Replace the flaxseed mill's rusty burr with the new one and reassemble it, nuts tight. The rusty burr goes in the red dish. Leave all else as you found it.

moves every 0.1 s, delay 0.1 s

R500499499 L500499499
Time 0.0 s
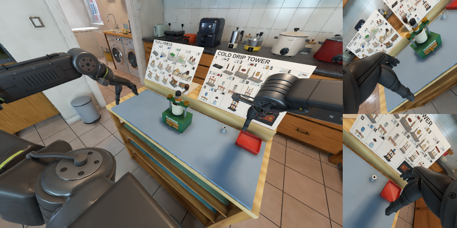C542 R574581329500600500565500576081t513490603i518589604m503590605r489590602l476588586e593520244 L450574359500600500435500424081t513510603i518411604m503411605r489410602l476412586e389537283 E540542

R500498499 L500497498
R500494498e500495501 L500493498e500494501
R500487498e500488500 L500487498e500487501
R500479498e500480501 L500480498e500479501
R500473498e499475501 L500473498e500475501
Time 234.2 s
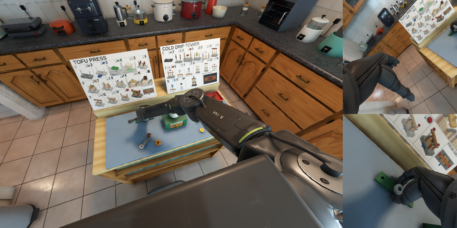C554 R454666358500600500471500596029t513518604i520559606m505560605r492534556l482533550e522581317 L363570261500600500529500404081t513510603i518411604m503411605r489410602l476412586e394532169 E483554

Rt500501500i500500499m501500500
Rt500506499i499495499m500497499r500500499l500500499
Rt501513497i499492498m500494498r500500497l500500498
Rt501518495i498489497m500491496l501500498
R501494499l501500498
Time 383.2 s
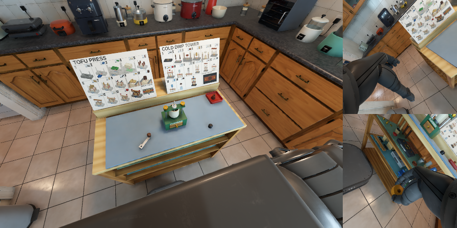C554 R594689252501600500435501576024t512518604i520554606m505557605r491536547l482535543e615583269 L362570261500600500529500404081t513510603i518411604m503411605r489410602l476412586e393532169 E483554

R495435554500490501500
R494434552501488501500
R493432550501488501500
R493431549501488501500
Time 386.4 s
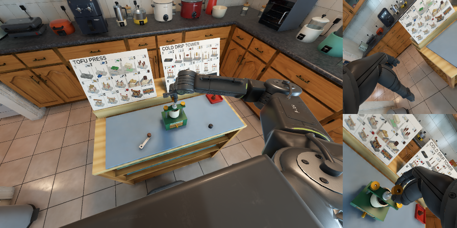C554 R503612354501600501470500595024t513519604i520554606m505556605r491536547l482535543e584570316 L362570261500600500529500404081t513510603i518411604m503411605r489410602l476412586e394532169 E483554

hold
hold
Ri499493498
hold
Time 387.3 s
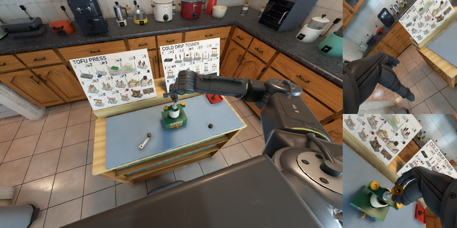C554 R503612354501600501470499595024t512519604i520554606m505557605r491536547l482535543e585569316 L362570261500600500529500404081t513510603i518411604m503411605r489410602l476412586e394532169 E483554

R500509498e500500500
R500514498e501500500
R500516499e500498501
R501519499
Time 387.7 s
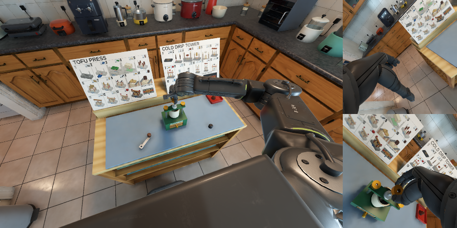C554 R503614354501600501470499595024t512519604i520554606m505557605r491536547l482535543e585570316 L362570261500600500529500404081t513510603i518411604m503411605r489410602l476412586e394532169 E483554

R501521500
R501521499
R501518499
R501511499
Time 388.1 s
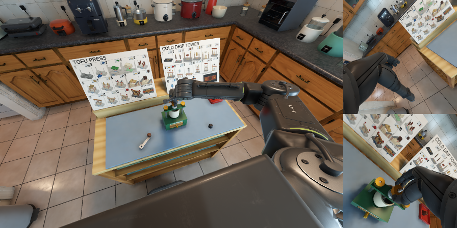C554 R503621354501600501470500595024t512519604i520554606m505557605r491536547l482535543e584571316 L362570261500600500529500404081t513510603i518411604m503411605r489410602l476412586e394532169 E483554

hold
hold
Rt502514497
Rt502516496i498492498m500493497
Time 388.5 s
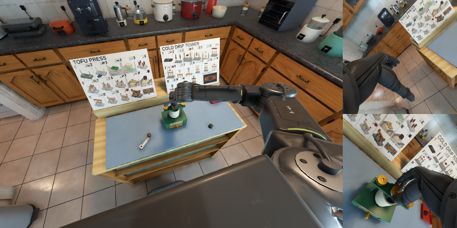C554 R503624354501600501470499595024t512519604i520554606m505557605r491536547l482535543e584572316 L362570261500600500529500404081t513510603i518411604m503411605r489410602l476412586e394532169 E483554

Rt502518495i498491497m500492496
Rt501509499i499496499m500496499
Rt500499500i501500500m500500501
Ri500501500m500501501
Rt500499500i500502500m500502500
Rt500498500i500502500m500502500
Rt500497500i500503500m500503500
Rt501494500i500510500m500507500r500498502l500500501
Rt501496500i500509499m500506500r500499502l501498503
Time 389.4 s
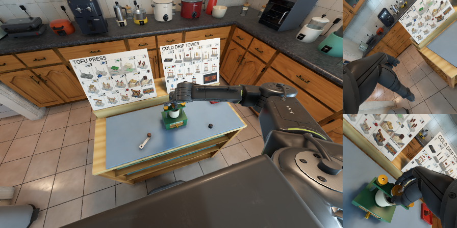C554 R503624354501600501470499595030t511515605i520557606m505560605r491536547l482535543e584572316 L362570261500600500529500404081t513510603i518411604m503411605r489410602l476412586e394532169 E483554

Rt501499500r500498505l500498505
Rr500500504l500499502
R501493500r500500503l500500501
R501481500i499500500r500500502l500500501
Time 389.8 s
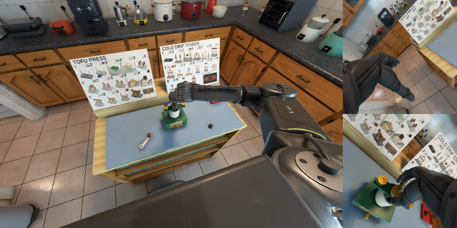C554 R503624354501600501470499595041t512512605i521566605m505566605r491534552l482533547e584572316 L362570261500600500529500404081t513510603i518411604m503411605r489410602l476412586e394532169 E483554

R501467499e503478505
R501458498r500500502e501465508
R492457490500498500500l501500501e497458511
R477464476499494500500l501500501e484457515
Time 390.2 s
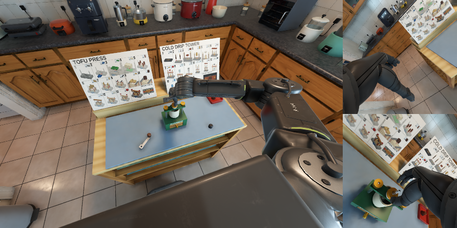C554 R503615354501600501470499595040t513513605i520566605m505566605r492534554l482533548e585567317 L362570261500600500529500404081t513510603i518411604m503411605r489410602l476412586e393532169 E483554

R461475461499490500500r500499501l501500501e472459518
R450486451499487500500l500500501e457457520 Le501496500
R444494445500485500500l500500501e444454519
R442500442499484500500e435453516
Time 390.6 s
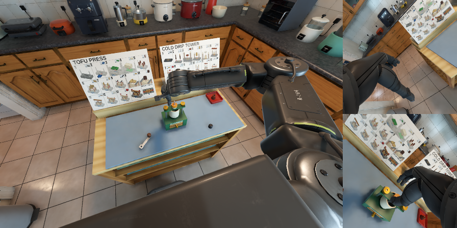C554 R492606344501600501461499592040t513513605i520566605m505566605r492534555l482533549e577553322 L362570261500600500529500404081t513510603i518411604m503411605r489410602l476412586e393532169 E483554

R443505442499483500500e430461511 Le499503500
R444513443499482500500e432481507
R448526447499481500500e437505504
R454540452499480501500e443525501
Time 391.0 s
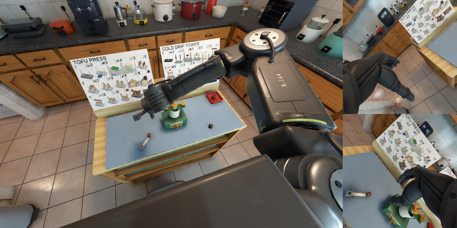C554 R472607325501600501444500583040t513513605i520566605m505566605r492533555l482533550e555540327 L363570261500600500529500404081t513510603i518411604m503411605r489410602l476412586e394532169 E483554

R463555461499480501500e457542500 Le499500501
R474568471499480501500e471555498
R484576482499481501500e484559496
R492580490500483502500e495563493
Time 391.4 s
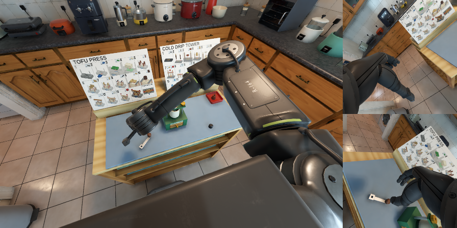C554 R459623311501600500427501568040t513513605i520566605m505566605r492533555l482533550e538551327 L363570261500600500529500404081t513510603i518411604m503411605r489410602l476412586e394532169 E483554

R498575495500485502500e503561490
R501564498500488501500
R503545499500492501500
R503525500
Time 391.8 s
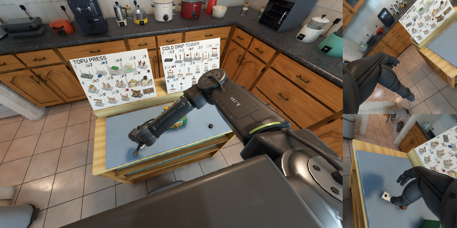C554 R456648309501600500416501554040t513513605i520566605m505566605r492533555l482533550e537570325 L363570261500600500529500404081t513510603i518411604m503411605r489410602l476412586e394532169 E483554

R502510500
hold
hold
hold
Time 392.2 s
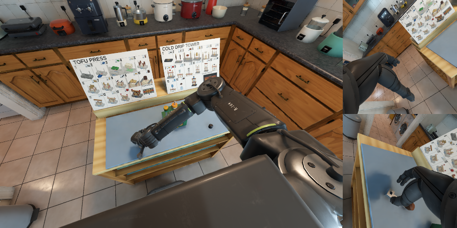C554 R456655309500600500414500551040t513513605i520566605m505566605r492533555l482533550e538575324 L363570261500600500529500404081t513510603i518411604m503411605r489410602l476412586e394533169 E483554

R501511499500499500500t500503500i500499500m500499500
R501522499t501509499i500496500m500496499r500500499l500500499e501520493
R502529499t500503500i500499500m500499500r500501500l501500500e503528490
R502527499t500509499i500495500m500495499r500500499l500500499e503526490
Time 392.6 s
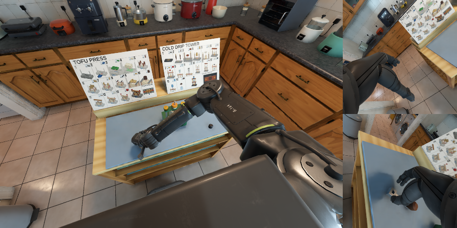C554 R456659309500600500414500550033t513518604i520564605m505564605r492533555l482533549e538577323 L363570261500600500529500404081t513510603i518411604m503411605r489410602l476412586e394532169 E483554

R502519500t499497500i501500500m500500501r500500501l500500501e502519492
Re500509496
Ri500502500
R501500499
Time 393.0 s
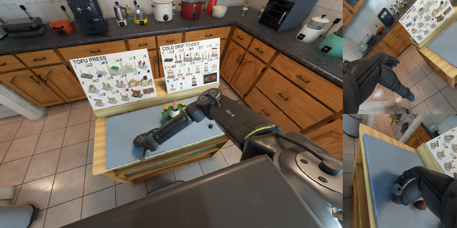C554 R456665309500600500413500550033t512517604i520563605m505563606r492534556l482533550e539584320 L363570261500600500529500404081t513510603i518411604m503411605r489410602l476412586e394532169 E483554

hold
hold
R501499499t501505500i500495500m500494499
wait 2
Rt500504500i500495500m500495500
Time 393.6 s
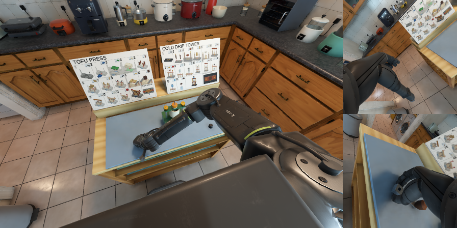C554 R456665309500600500414500550027t513519604i520559605m505558605r492534556l482533550e539584320 L363570261500600500529500404081t513510603i518411604m503411605r489410602l476412586e394533169 E483554

hold
Rt500503500i500495500m500496500
Rt500503500i500495500m501500500
Rt500499500i500495500
Rt500504499i500498499m500497499r500500499
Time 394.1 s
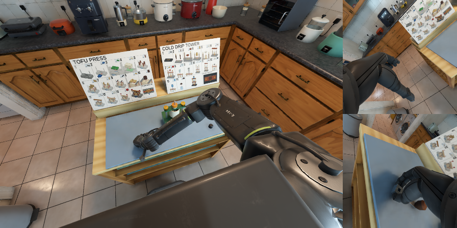C554 R456665309500600500414500550020t513522604i520554605m505555605r492534556l482533550e539584320 L363570261500600500529500404081t513510603i518411604m503411605r489410602l476412586e394533169 E483554

Rt501513497i499495498m499493498r500500498l500500498
Rt502522493i498492497m499490496r500500497l501500498
Rt502523492i498490497m500490496
R501495500i499489496m500489495r500500498l501501498
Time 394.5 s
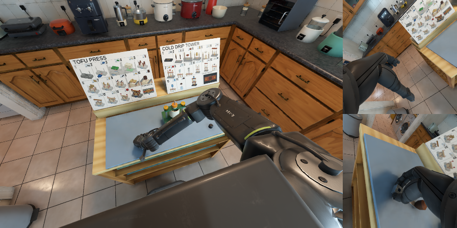C554 R456665309500600500414500550017t513524604i520553605m505554605r492534554l482533549e539584320 L363570261500600500529500404081t513510603i518411604m503411605r489410602l476412586e394533169 E483554

R501487500r500500498
R501479499r500500498l500500498
R501475500r500500498l500500498
R501477499
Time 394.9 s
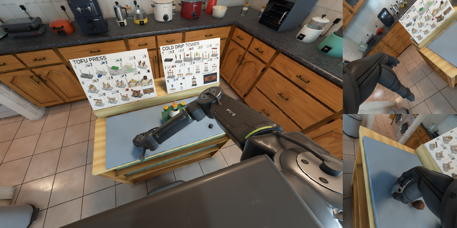C554 R456662309500600500414500550017t512524604i520553605m506554605r492534552l482534547e539582321 L363570261500600500529500404081t513510603i518411604m503411605r489410602l476412586e394532169 E483554

Rt503522492r500500498l500500498
hold
R501498499
Rr500501498l500501499
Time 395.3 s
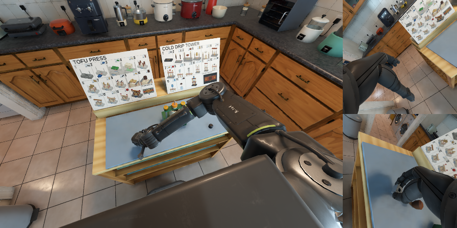C554 R456656309500600500414500550017t512524604i521553605m506554605r492533550l482533545e540579322 L363570261500600500529500404081t513510603i518411604m503411605r489410602l476412586e394533169 E483554

hold
R501497499
R501489500
R501478500e500483506
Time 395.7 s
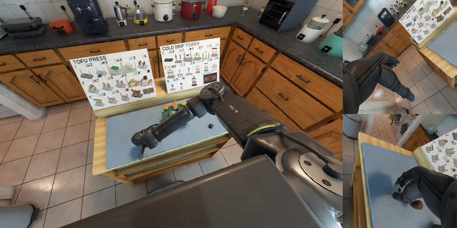C554 R456656309500600500414500550017t513524604i521553605m506554605r492534548l482534544e540579322 L363570261500600500529500404081t513510603i518411604m503411605r489410602l476412586e394533169 E483554

R501460500e501472509
R501445500e503463511
R503433502e507454512
R507427505e512448511
